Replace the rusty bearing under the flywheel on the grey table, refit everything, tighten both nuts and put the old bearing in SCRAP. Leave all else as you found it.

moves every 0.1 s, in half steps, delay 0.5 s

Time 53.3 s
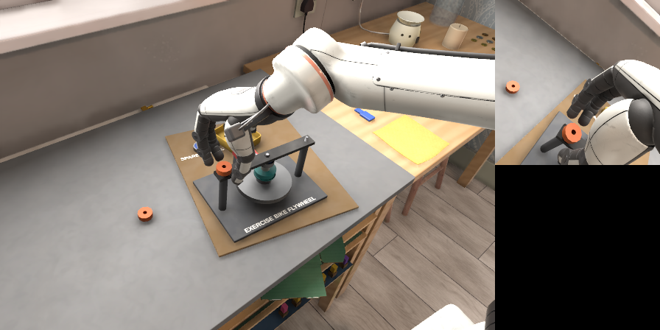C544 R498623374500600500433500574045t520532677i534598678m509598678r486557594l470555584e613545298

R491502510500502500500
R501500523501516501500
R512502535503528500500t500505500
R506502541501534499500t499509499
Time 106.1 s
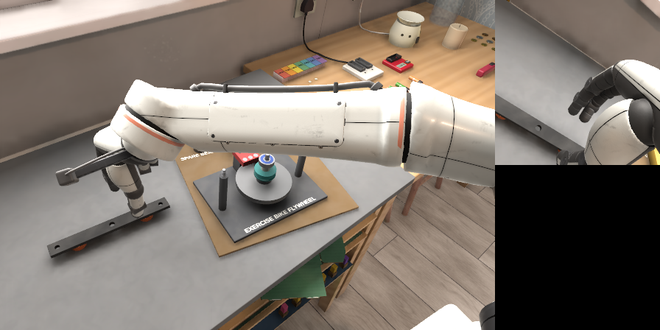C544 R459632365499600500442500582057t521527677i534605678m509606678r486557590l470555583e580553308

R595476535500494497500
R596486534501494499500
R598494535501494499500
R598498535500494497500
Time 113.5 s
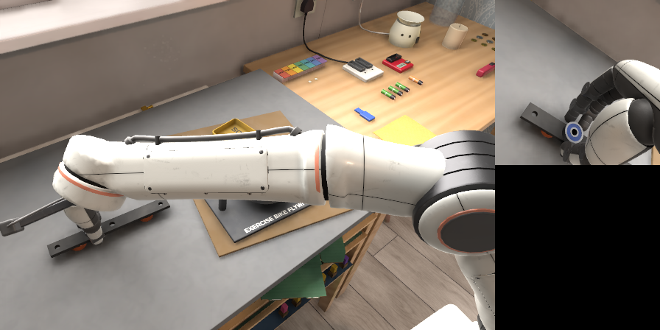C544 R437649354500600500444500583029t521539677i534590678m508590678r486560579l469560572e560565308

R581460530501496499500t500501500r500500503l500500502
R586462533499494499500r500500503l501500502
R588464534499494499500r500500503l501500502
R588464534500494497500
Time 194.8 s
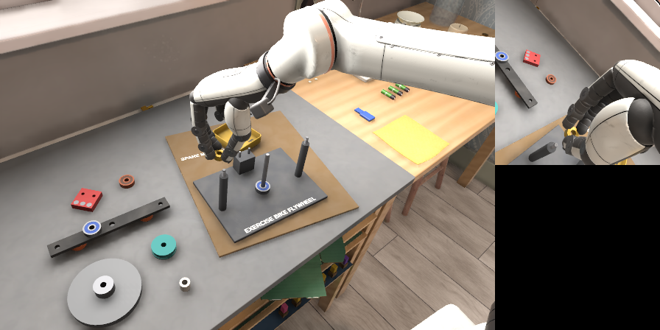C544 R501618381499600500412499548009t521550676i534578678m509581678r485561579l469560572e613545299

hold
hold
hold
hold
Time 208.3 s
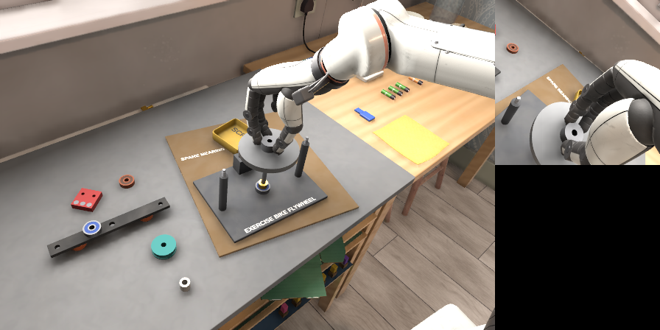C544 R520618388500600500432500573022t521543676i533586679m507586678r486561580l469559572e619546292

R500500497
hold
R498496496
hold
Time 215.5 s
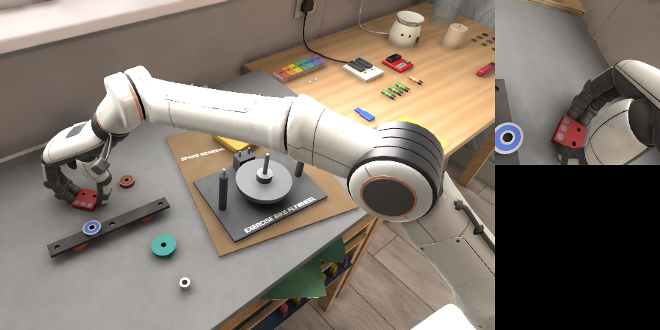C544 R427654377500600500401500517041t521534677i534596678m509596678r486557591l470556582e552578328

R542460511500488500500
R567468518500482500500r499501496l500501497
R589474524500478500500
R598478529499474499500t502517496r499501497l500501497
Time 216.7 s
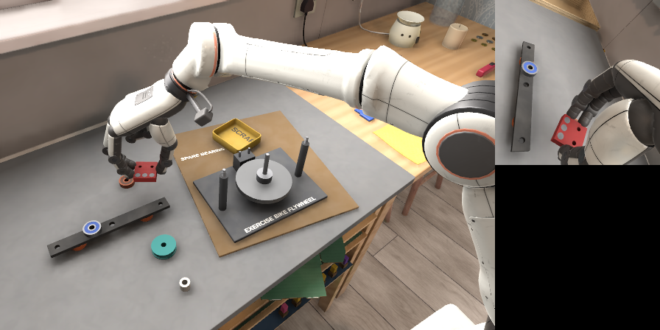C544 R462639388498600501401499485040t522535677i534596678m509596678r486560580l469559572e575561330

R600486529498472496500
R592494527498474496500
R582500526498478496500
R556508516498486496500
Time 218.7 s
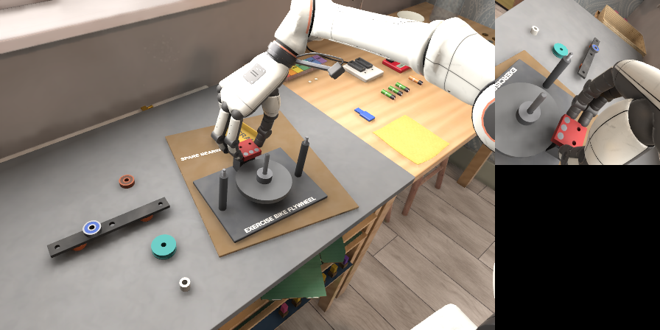C544 R510637403500600500417500444040t522535677i534596678m509596678r485561580l469559572e589558336

R498512496
R500510497
R500506497
R500502497
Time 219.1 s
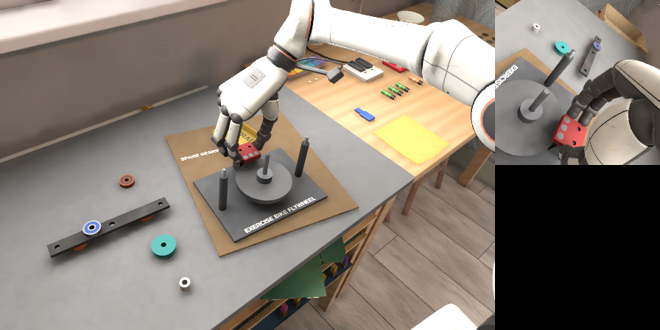C544 R510639403500600500417500444040t522535677i534596678m509596678r485561580l469559572e589559337

hold
hold
hold
hold
hold
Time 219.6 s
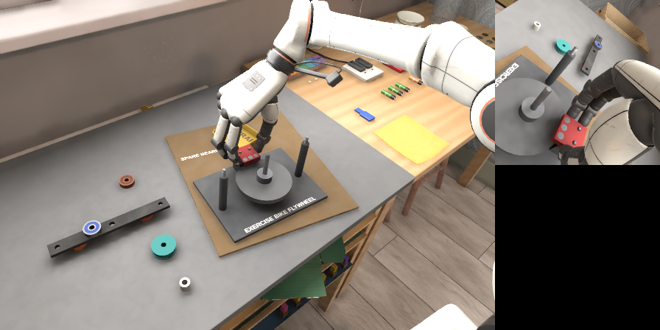C544 R510640403500600500417500444040t522535677i534596678m509596678r485561580l469559572e589559337

Rt500510498i499496499m500495499
R500502497500498500500t500501500i500499500m500499500
Rt500499500i500501500m500501500
R498500496t500499500i500502500m500502500
R498490496t500498500i500502500m500502500
R500472494t500498500i500503500m500503500
R495448490500504500500t500493500i500508500m500508500r500499502l500499502
R489434482500510500500t500488500i500513500m500513500r500499505l501497508
R480438468500522500500i500512500m500512500r501495507l500499506
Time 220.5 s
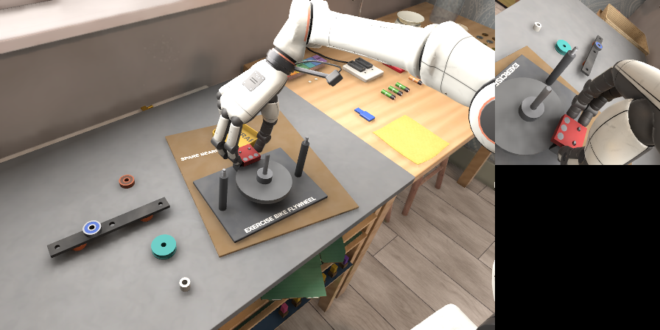C544 R510640403500600500418500443044t522532677i534598678m509597678r485561580l469559572e589559337

R473448459501532499500i500507500r500498509l500499504
R468460452501534499500r500500505l501498504
R466468448500534500500r500500506l502498504
R463476445500536503500r500500503l501499504
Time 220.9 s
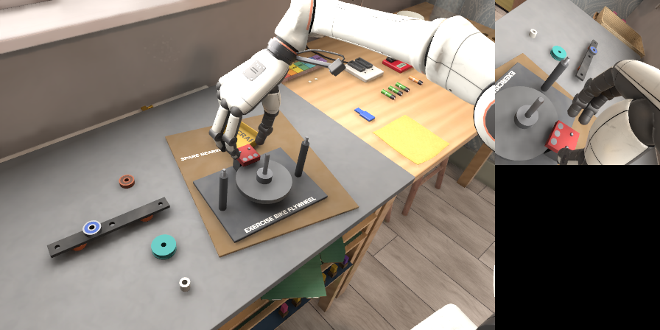C544 R509630402500600500416500446058t522526677i534606678m509606678r485560582l469558575e590557335

R460482440501536501500r500500503
R457490437501536501500r500500502l500500502
R454496434501536501500
R457502434501536501500
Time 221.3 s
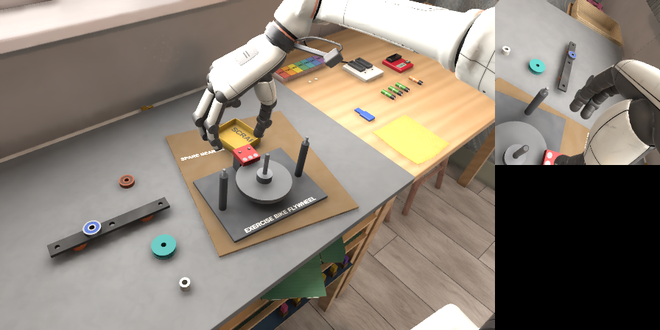C544 R502620393501600500405501469072t522520677i534613678m509613678r486558591l470555581e594552323

R457508434501536501500
R459514438501534501500
R460522442501534501500
R465532449501536501500
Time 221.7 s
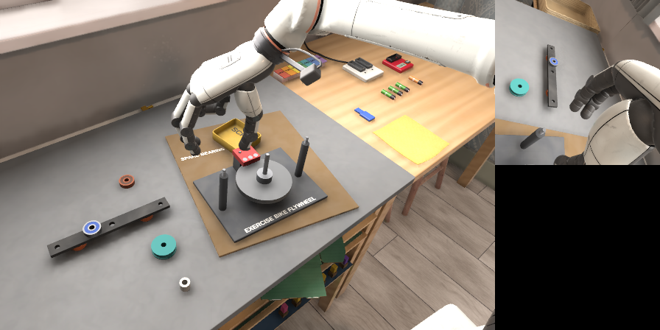C544 R493617380501600500400501496072t522520677i534613678m509613678r486557594l470555584e599548312

R468544452500536500500
R471552455500536500500
R472558456500536500500
R471562457501536501500
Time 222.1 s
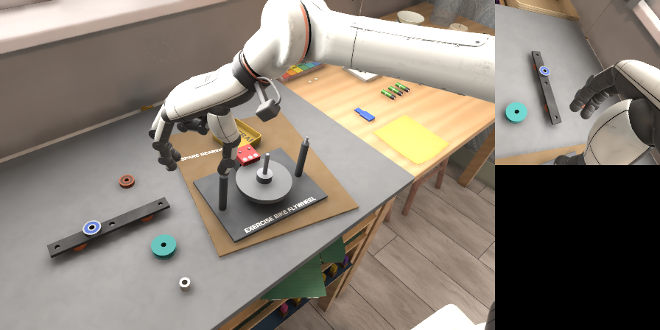C544 R484620368501600500403501523072t522520677i534613678m509613678r486557594l470555584e603546305

R471562460501534501500
R476558462500534500500
R478552464500530500500
R483540474501522501500
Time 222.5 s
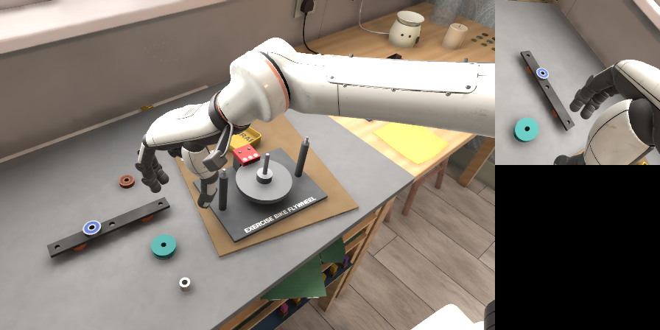C544 R478630358501600500413501549072t522520677i534613678m509613678r486557594l470555584e602546303

R488526484501514501500
R495512490500506500500
hold
hold
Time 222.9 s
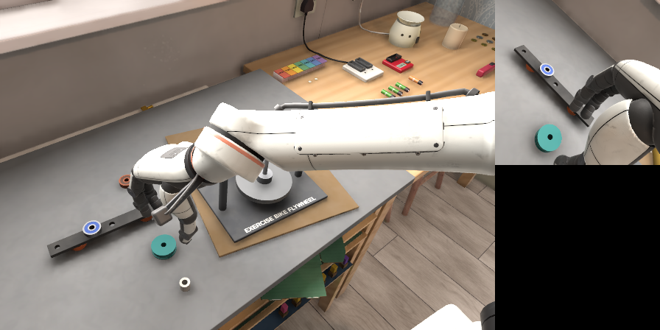C544 R473642351500600500427500569072t522520677i534613678m509613678r486557594l470555584e595547303

hold
hold
hold
R500504497
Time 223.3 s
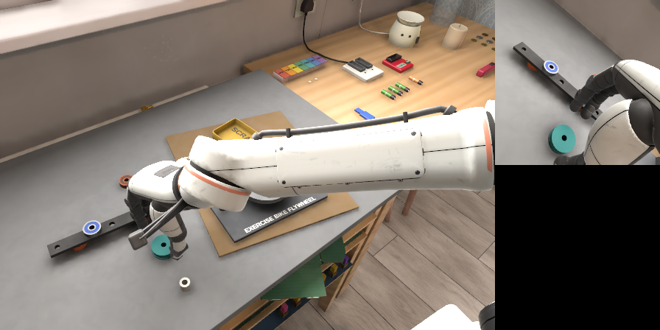C544 R471645349500600500432500573072t522520677i534613678m509613678r486557594l470555584e593548302

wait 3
R500512497t500505500i500495500m500495500
R500522497
R499534499t500505500i500495500m500495500
R499540499t499504500i500495500m500495500
R500534500t499504500i500495500m500495500
R499520499t500504500i500495500m500495500
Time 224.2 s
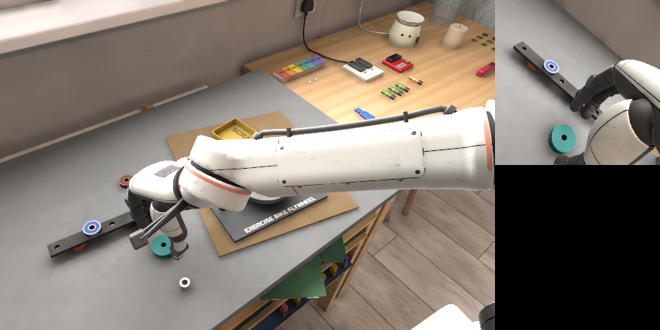C544 R471646349500600500432500573071t522520677i534612678m509612678r486557594l470555584e593548302

R500512497t500504500i500495500m500495500
Rt500505500i500495500m500495500
Rt500505500i500495500m500495500
Rt500505500i500495500m500495500
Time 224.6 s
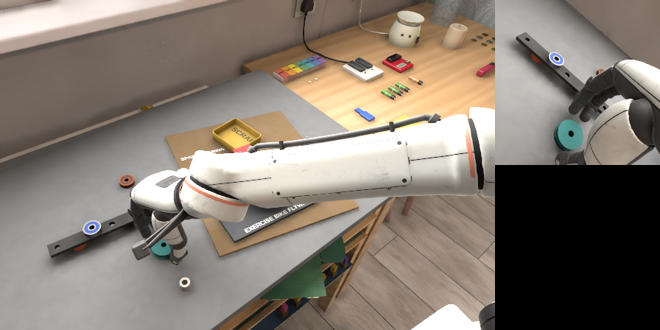C544 R471653350500600500432500573057t521526677i534605678m509605678r486557594l470555584e590549303

Rt500506500i500495500m500495500
Rt500506500i500495500m500495500
Rt500502500i500495500m500495500
Rt500506498i500498499m500498499r500500499
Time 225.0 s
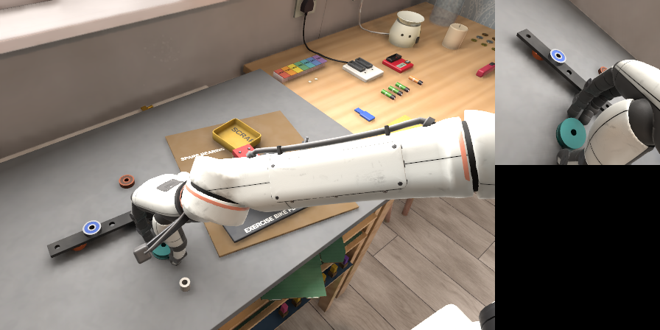C544 R471654349500600500432500573047t521530677i534599678m509599678r486557594l470555584e590549303

Rt501513497i499496499m500496498r500500496l501501497
Rt501520496i499494498m500494497l501501496
Rt502520496i499492498m500492497r500500496
Rt501519496i499491498r500500496l501501496
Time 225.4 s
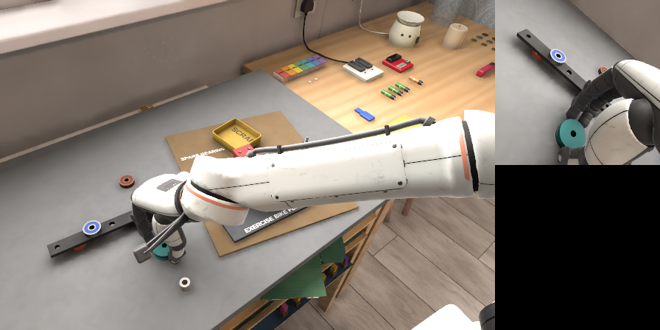C544 R471654350500600500432500573040t521532677i534594678m509594679r486557594l470555584e590549303

R500502497m499491497r500500496
R500492497r500501496l501501497
R501476499r500501496l500501497
R510452507
R523434516r499501496l500501497
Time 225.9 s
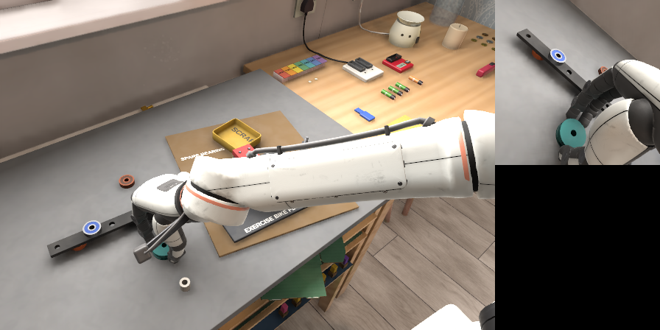C544 R472654350500600500432500573038t521534677i534594678m509594678r486557590l470556581e590549303

R535422527
R545420533r499501497l500501497
R551420539
R553422540r500502498
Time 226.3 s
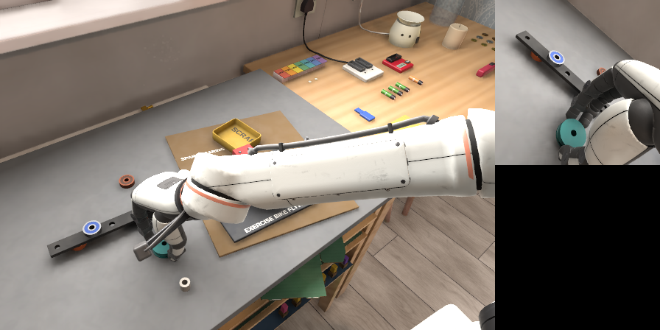C544 R472650350500600500432500573038t521534677i534594678m508594678r486558585l470557576e593548303

R557432544500500497500
R563444549
R571464556
R578482560
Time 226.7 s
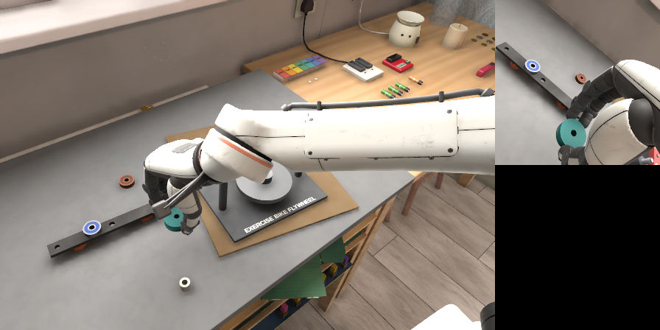C544 R481633357499600500432499573038t521534677i534594678m508594678r486559581l469559573e604546301

R579498561
R579502561
R572506555
R563510547
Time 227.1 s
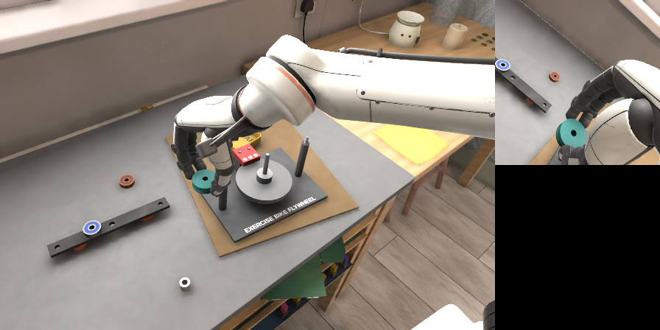C544 R494619368500600500432500573038t521535677i534594678m508594678r486560580l469559572e613545298

R544514532
R523514516
R507508504
R501504499
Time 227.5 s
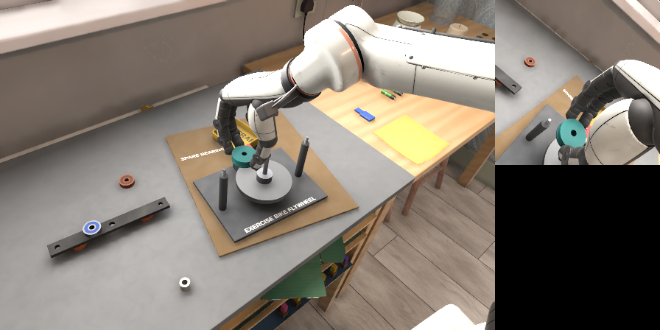C544 R511618382500600499432500573038t521535677i534594678m508594678r486560580l469559572e619545294

hold
hold
hold
hold
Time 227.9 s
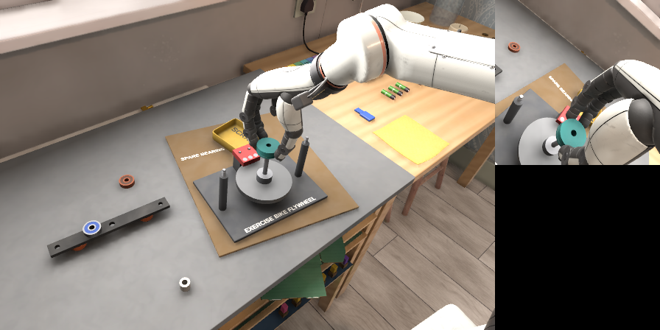C544 R520620388500600499432500573038t521535677i534594678m508594678r486560580l469559572e619546292

R497500497
hold
hold
hold
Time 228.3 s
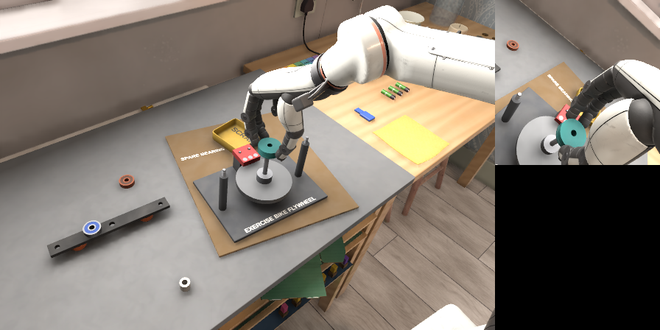C544 R520620388500600500432500573038t521535677i534594678m508594678r486560580l469559572e619546292

R497504494
R495508493
R495510493
R497510494
R498510496
R498512496
R500512497
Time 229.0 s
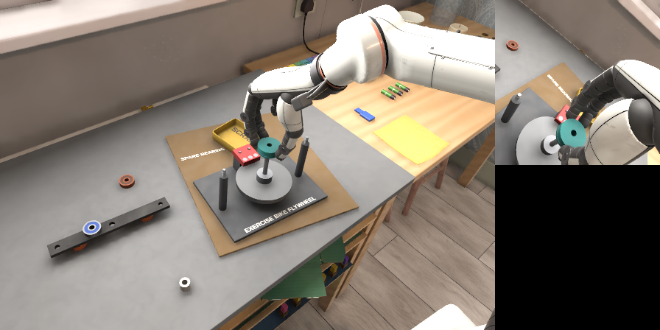C544 R520621388500600500432500573038t521535677i534594678m508594678r486560580l469559572e619546293

R500510497i498490497r500501499l500501500
R498508496
hold
hold
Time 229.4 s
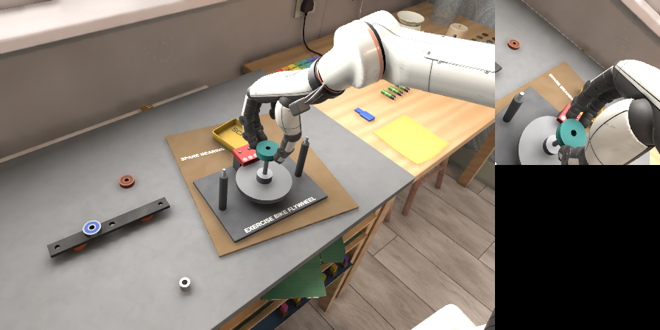C544 R519623388500600500432500573038t521535677i534594678m508594678r486560580l469559572e619545293

hold
R498510496
R498522496
R500538497
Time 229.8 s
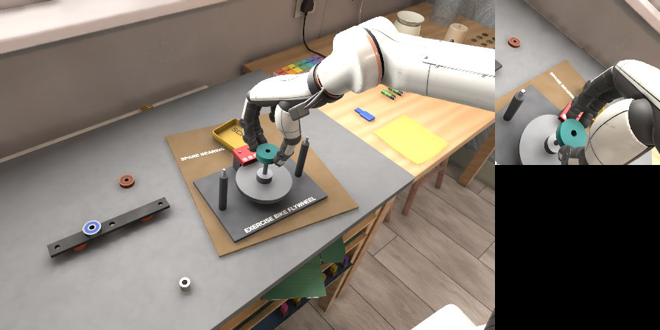C544 R519624388500600500432500573038t521534677i534593678m508593678r486561579l469560572e619545293

R500548497
R497544497
R498532496
R498520496
R498514496
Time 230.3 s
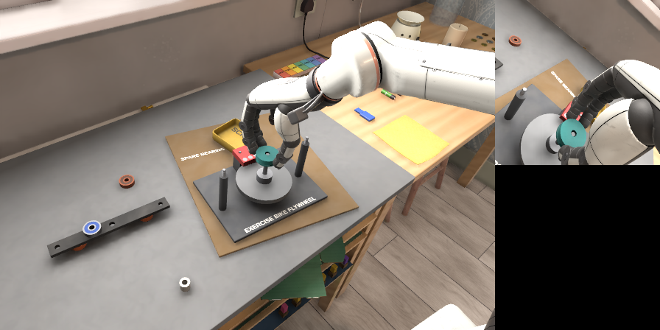C544 R519627388500600500432500573038t521534677i534593678m508593678r486561579l469560572e618545294

R498508496
hold
hold
Rt500509498i499496499m500496499
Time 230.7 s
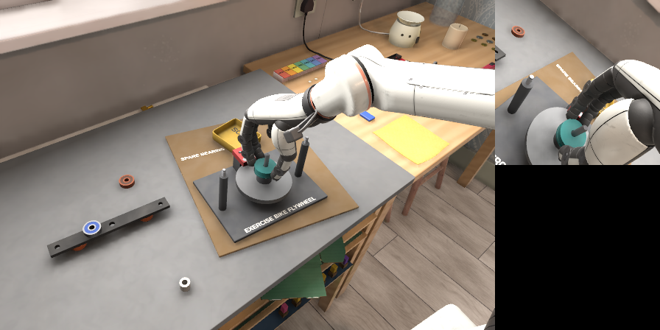C544 R519636388500600500432501573038t521534677i534593678m508593678r486561579l469560572e617545295

Rt500499500i500499500m500499500
R498504496500498500500i500501500m500501500
R498502496t500499500i500502500m500502500
R500490497t500499500i500503500m500503500
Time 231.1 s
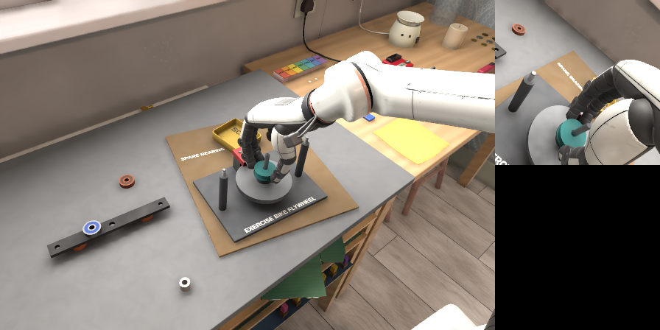C544 R519637388500600500432500573039t521534677i533594678m508593678r486561579l469560572e617545295

R498470496t500498500i500503500m500503500
R498438496t500493500i500509500m500510500r500498505l501498504
R498418493t500495500l500498504
R492420485501502499500t500498500r500497510l501497508
R482438473i500502500l500499504
R466466448m501500500r500500505
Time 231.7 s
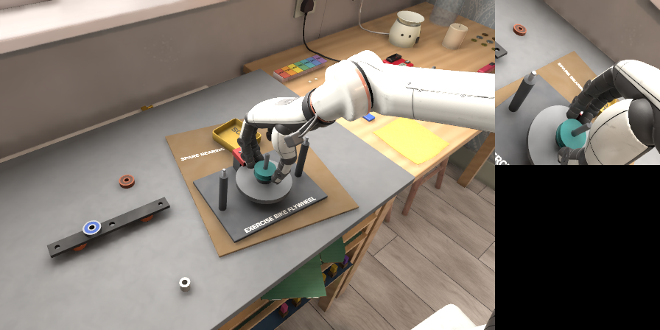C544 R519635388500600500431500573043t521531677i534596678m508596678r486561579l469560572e617545294

R454490426r500500503l500500502
R445506409r500500503
R442512404l501500502
R442524401r500499502l501500502
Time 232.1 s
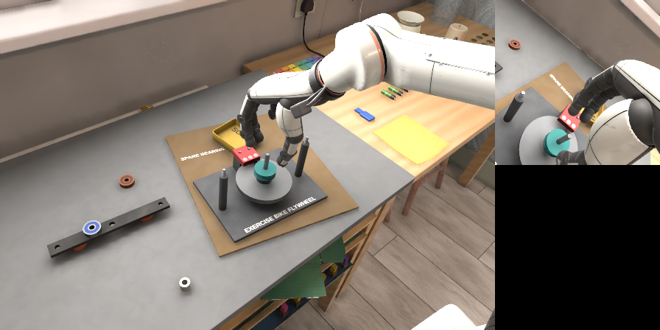C544 R518619387500600500432500573057t521527677i534605678m508605678r486558587l469557578e620546292

R443536405l501500502
R448552412
R449564416l500499502
R451570420
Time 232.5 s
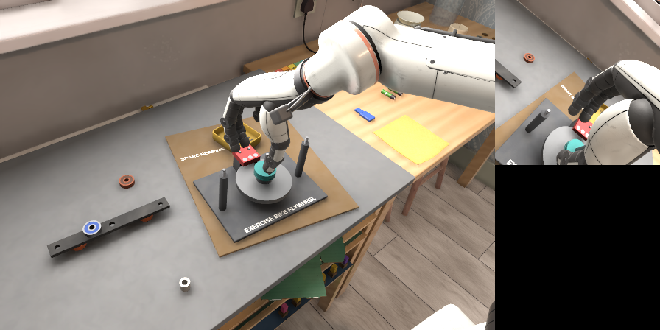C544 R509616371500600501432500573056t521528677i534605678m509605678r486558592l469557581e622546293

R454572423
R457568426
R460564431
R469546450
